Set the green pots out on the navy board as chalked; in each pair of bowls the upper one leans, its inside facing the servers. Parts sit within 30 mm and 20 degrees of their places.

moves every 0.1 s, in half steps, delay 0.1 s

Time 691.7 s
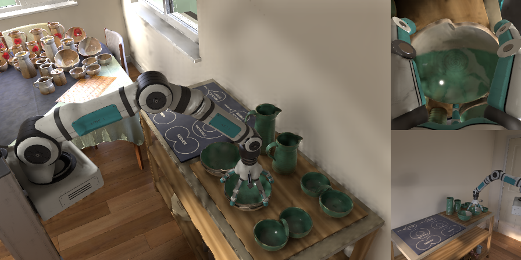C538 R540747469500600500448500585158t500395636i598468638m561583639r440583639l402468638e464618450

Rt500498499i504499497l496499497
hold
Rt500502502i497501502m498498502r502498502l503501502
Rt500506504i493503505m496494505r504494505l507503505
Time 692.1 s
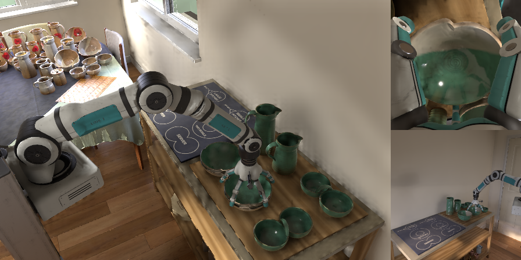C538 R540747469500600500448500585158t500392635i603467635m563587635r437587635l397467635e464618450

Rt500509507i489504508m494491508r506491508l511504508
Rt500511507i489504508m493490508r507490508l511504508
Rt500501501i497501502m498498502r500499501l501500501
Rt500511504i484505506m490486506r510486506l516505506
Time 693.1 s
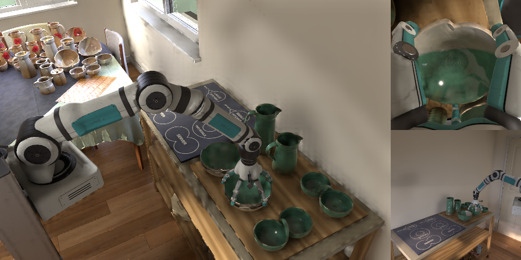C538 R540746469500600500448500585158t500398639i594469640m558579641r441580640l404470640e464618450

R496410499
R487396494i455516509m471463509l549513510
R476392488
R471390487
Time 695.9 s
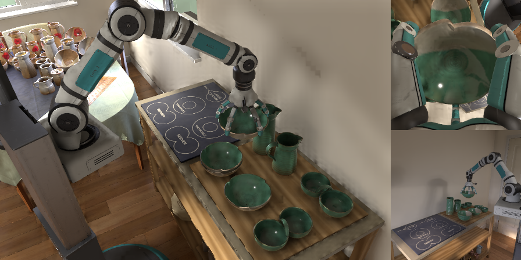C538 R537684499500600500448500585158t500398639i594469640m558579641r441580640l404469639e449575481

B547529500
Rt499534510i456514509m471465509l552509510 B545528500
B541526500
B536522500
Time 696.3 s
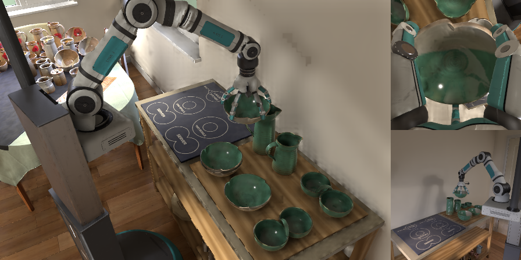C538 R544684526500600500448500585158t500398639i594469640m558579641r441580640l404469639e456574505

B530519500
Rt499535510 B524515500
B518511500
B510506500
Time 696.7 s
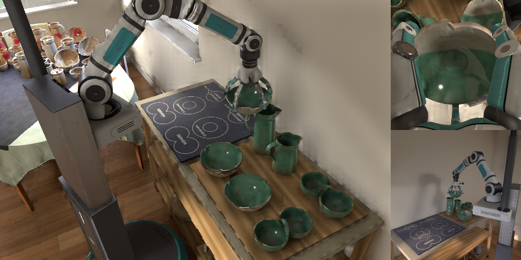C538 R548684542500600500448500585158t500398639i594469640m558580641r441580640l404469639e460574520

hold
Rt499535510i456513509r531461509
Rt499535510
Rt499535510
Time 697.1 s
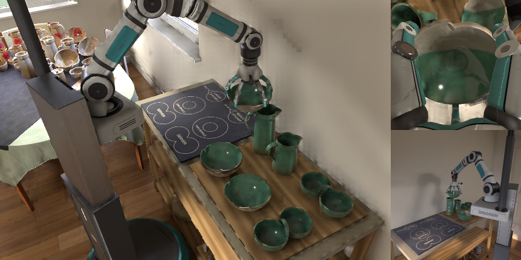C538 R549684544500600500448500585158t500398639i594469640m558580641r441580640l404469639e460574523

Rt499535510
Rt499535510
Rt499535510m471466509l553508509
Rt499535510
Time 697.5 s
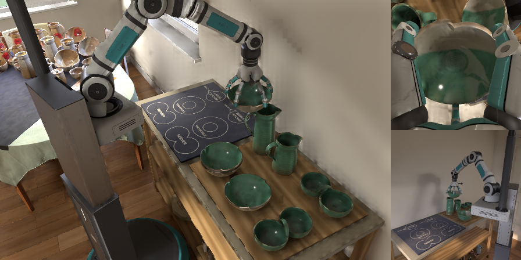C538 R549684544500600500448500585158t500398639i594469640m558579641r441580640l404469639e461574523

Rt498535510
Rt498535510
R494498505t498535510
R485506522t498535510
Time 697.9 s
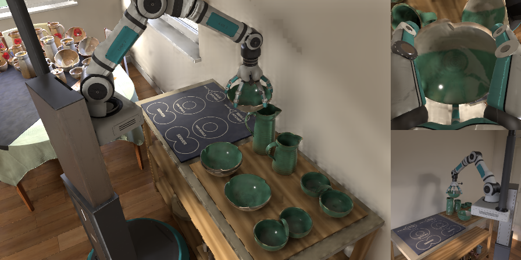C538 R549684544500600500448500585158t500398639i594469640m558579641r441580640l404469639e461574523

R472516544t498536510
R459526565t498536510
R451532577t498536510m472466509
R447536582t498536510
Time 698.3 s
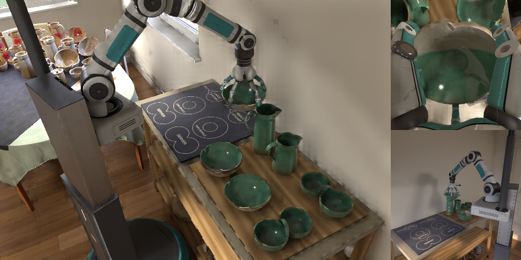C538 R543690555500600500448500585158t500398639i594469640m558579641r441580640l404469639e460574527

R447536582t498536510
R449536583500498500500t498536510
R450536581t498536510m472467509
R450536581t498536510
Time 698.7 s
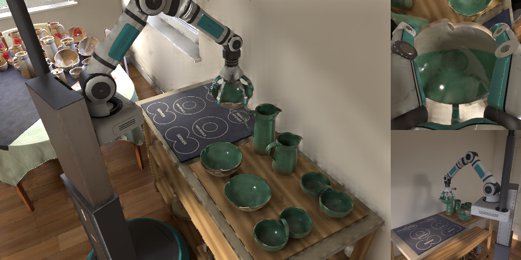C538 R532699573500600499447501585158t500398639i594469640m558579641r441580640l405469639e458576535

R450538581t498536510l554508509
R450538581t498536510
R450536581502498501500t498536510
R450536581t498536510
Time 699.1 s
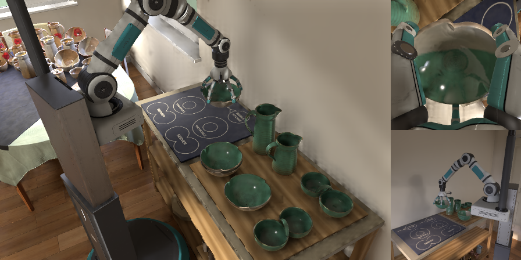C538 R522707589500600499447501585158t500398639i594469640m558579641r441580640l405469639e457579545

R450538581t498536510i457513509
R450538581t498536510
R452538579t498536510
R450538579t498536510
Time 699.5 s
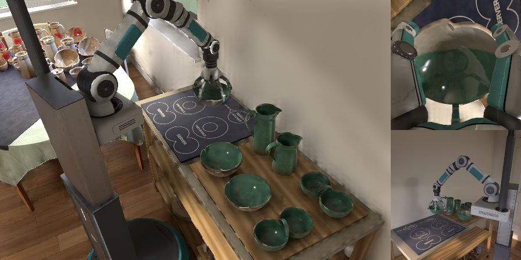C538 R510717610500600499446501584158t500398639i594469640m558579641r441580640l405469640e455586556

R450538579t498536510
R450540579t498536510
R452540579t498537510i457512509
R452540579502498501500t498537510
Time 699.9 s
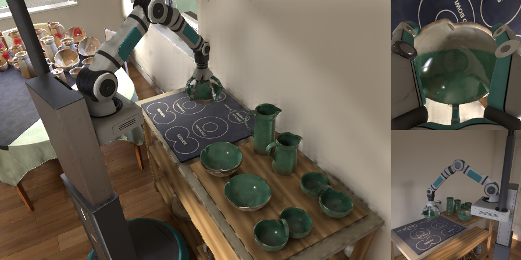C538 R500727627500600499446501584158t500398639i594469640m558579641r441580640l405469640e452594567

R453540578t498537510m472468509l554507509
R451542577t498537510
R454542576t498537510
R455544572t498537510m473468509
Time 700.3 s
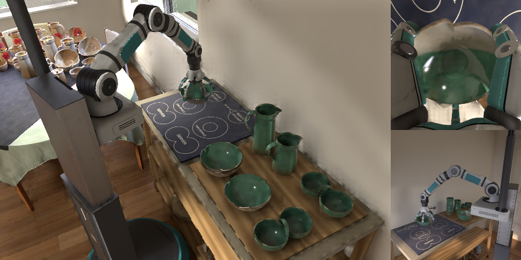C538 R489737645500600499446500584158t500398639i594469640m558580641r441580640l405469640e448607578

R458544567t498537510
R466540554t498537510l555507509
R478536537t498537510
R489530515503498499500t498537510
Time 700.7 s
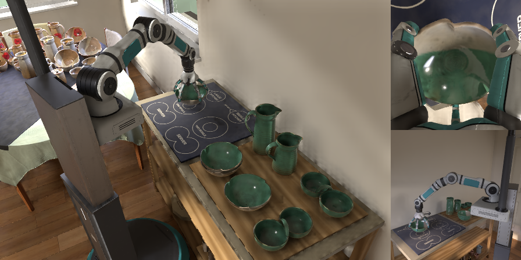C538 R482746658500600499446500584158t500398639i594469640m558580640r441580640l405469640e444621586

R497520501t498537510
R501506496t498537510
R501498496t498537510
Rt498537510
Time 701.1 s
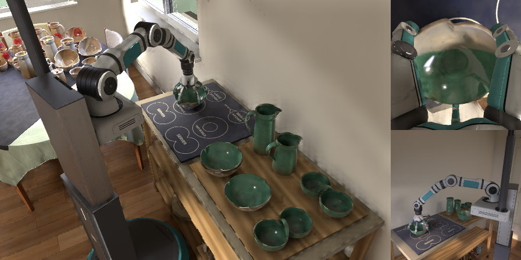C538 R481752660500600500445500584158t500398639i594469640m558580640r441580640l405469640e443627587

Rt498537510
Rt498537510
Rt498537510
R502494494t498537510
Rt498537510m473469509
Rt498537510
Rt498537510
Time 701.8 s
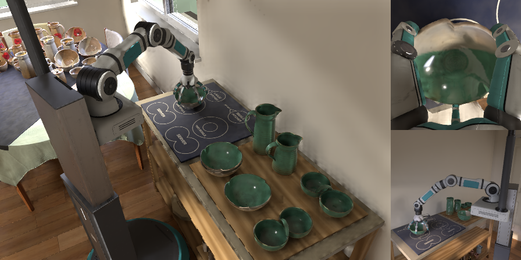C538 R481752660500600500445500584158t500398639i594469640m558580640r441580640l405469640e444627587

Rt498538510
R499498497t498533511i462511510m476472509r528466510l550510510
R499500497t499515506i483505507m489488506r512485507l522502508
R499502496t500500499i500500501m500500501r500500501l500499500
Rt500500499i501500500m500501500r499500500
Rt500499500i500500499l500499500
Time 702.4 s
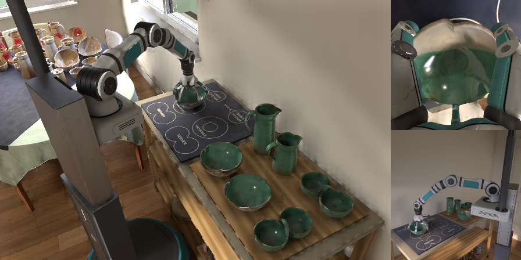C538 R481752660500600500445500584158t500397638i596469640m559581640r440582639l403469639e444627587

Rt500499500i499500500m500499500r501499500l501500500
Rt500499499i501499499m500500499r500500499l500499499
Rt500495496i506498496m503504496r498504496l495498496
Rt500493494i509497493m506508493r495508494l492497494
Rt500497498i506498496m505507495r496507495l493497496
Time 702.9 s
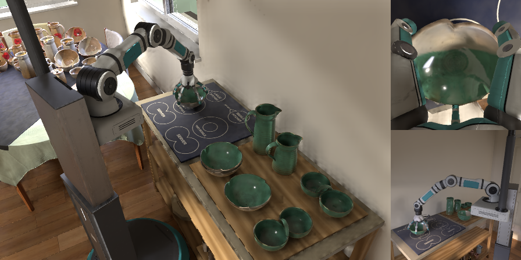C538 R481752660500600500445500584158t500394636i598468638m560583638r439583637l400468637e444628587

R500482492t500498498i507498496m505507495r496507495l493498496
R503462484t500498498i507498496m504506496r496506496l493498496
R511450459i505499497m503504497r497504497l496499498
R517454430500498500500i501500499m501501499l500500499
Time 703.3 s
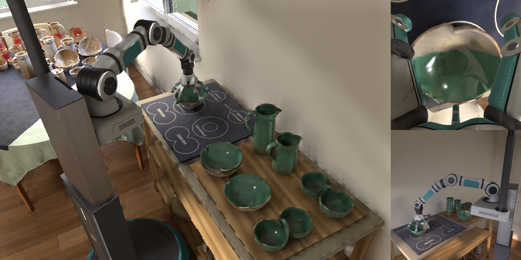C538 R481749659500600500445500584158t500389632i607465632m566591632r434591633l391465631e444623586

R524462409500496500500i499501501m499499501r501499501l502500502
R524468401l503501502
R525474399500496500500
R526478397l501500500
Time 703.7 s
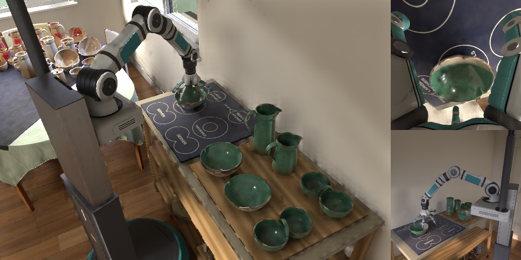C538 R486741641500600501444500583158t500387631i608465632m567592632r433592631l391465632e447606579

R526482395497496501500
R526484395497496501500
R526488397498496499500
R526488397500496500500
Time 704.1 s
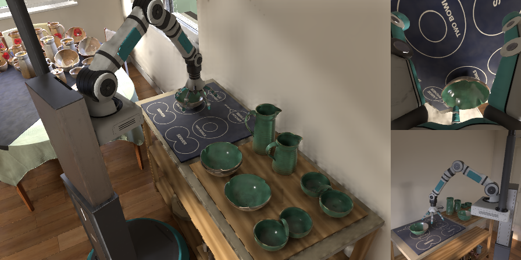C538 R491737619500600500441500581158t500387631i608465632m567592632r433592632l393465632e451595568

R526490395500496500500
R526490395498496499500
R526492395498496499500
R526494395
